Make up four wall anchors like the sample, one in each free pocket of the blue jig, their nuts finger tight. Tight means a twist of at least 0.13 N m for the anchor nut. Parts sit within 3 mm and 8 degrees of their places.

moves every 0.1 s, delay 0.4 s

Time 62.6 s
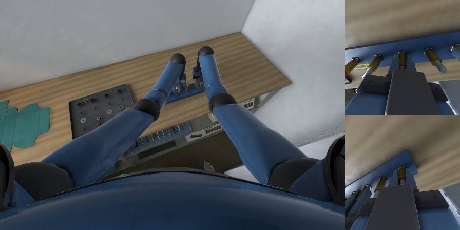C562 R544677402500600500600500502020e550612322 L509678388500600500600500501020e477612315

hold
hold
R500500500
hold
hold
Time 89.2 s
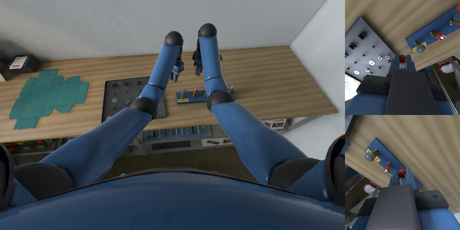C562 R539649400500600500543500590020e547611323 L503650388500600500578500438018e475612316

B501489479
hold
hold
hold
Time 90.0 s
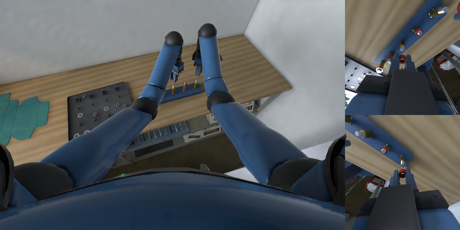C562 R540649400500600500543500590020e548611323 L504650388500600500578500438018e476612316

hold
hold
hold
R500504499 L501503499
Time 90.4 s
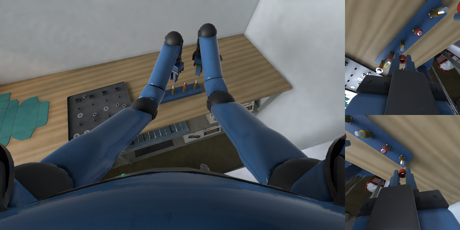C562 R539649400500600500543500590020e547611323 L503650388500600500578500438018e474612316

R501507499 L501506499
L500505499
hold
L500500500
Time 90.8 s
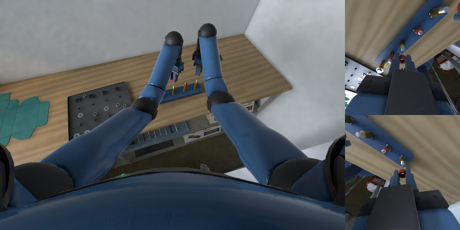C562 R539650400500600500543500590020e547611323 L503651388500600500578500438018e475612316

hold
hold
hold
hold
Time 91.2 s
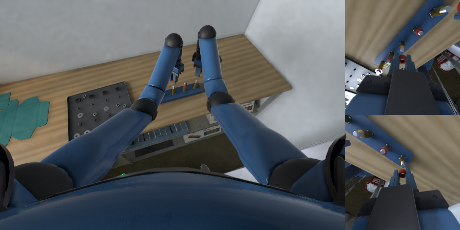C562 R540651400500600500543500590020e547611323 L503652388500600500578500438018e475612316

hold
hold
R500500499
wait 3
R500507500 L501507500
R500515500 L501515500
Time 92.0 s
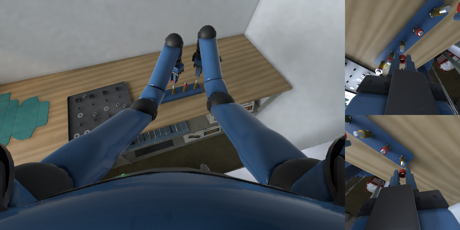C562 R540651400500600500543500590020e547612323 L503652388500600500578500438018e475612316

R501521500 L500520500
R501522500 L500521500
R500519500 L500519500
R499516500 L500516500
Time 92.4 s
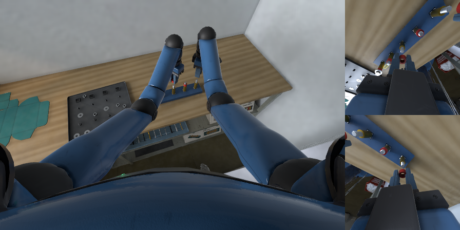C562 R540654400500600500543500590020e547612322 L504655388500600500578500438018e475613316

R500516500 L500516500
R500515499 L500515499
R500509499 L500509499
hold
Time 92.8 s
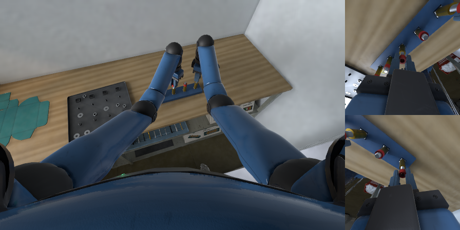C562 R540663400500600500543500590020e548614321 L504664388500600500578500438018e474614314

R500500500 L500500500
hold
hold
R500500500500500500525 L500499500500500500527
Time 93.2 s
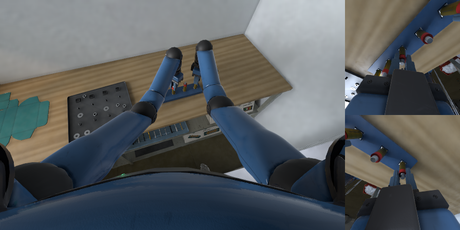C562 R540668400500600500543500590020e548615320 L504668388500600500578500438018e474615314

hold
hold
L500500499
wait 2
R500498499 L500499500
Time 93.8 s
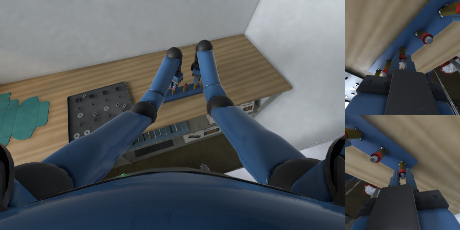C562 R540668400500600500543500590020e548614321 L504668389500600500578500438021e474615314

R500493499 L500496500
R500486500500501500500 L500491500
R497475498500505500500 L500483500
R493469496500510500500 L499477499500499500500
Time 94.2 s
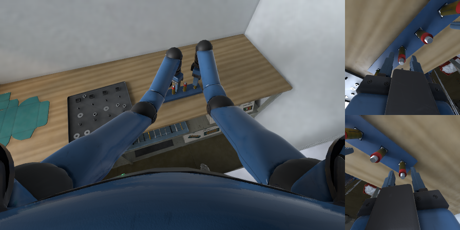C562 R540668400500600500543500590045e548615321 L504668388500600500578500438045e474615314

R487478494500519500500 L493476498500493500500
R482491491500528500500 L485478498500486500500
R480499490500532500500 L479487498500480500500
R479501490499532500500 L476496498500476500500
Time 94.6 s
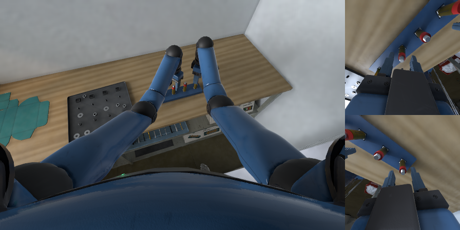C562 R539660399500600501548500588045e547614321 L504663388500600500578500438045e474614314

R479500490499532500500 L476500498499475500500
R480499490500532500500 L477500497499476500500
R482500490500530500500 L479499497500479500500
R483500490500527500500 L483499498500483500500
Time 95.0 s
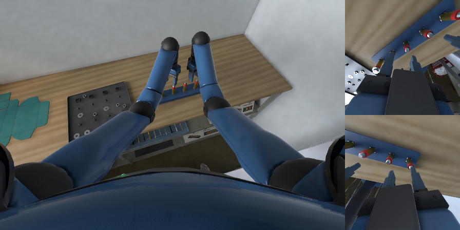C562 R531656396500600501580500560045e543616319 L497656388500600501591500458045e470617314

R487499493500520500500 L488500498500488500500
R492500496500512500500 L493500499500493500500
R497500499500506500500
L500500500
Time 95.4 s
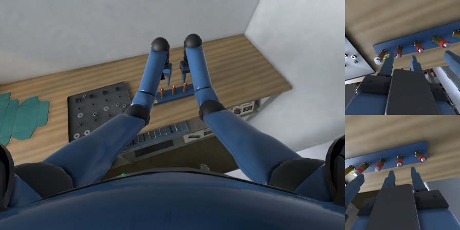C562 R522656392500600500598500518045e539618316 L487655387500600500600500492045e466620313

hold
hold
hold
B499505508
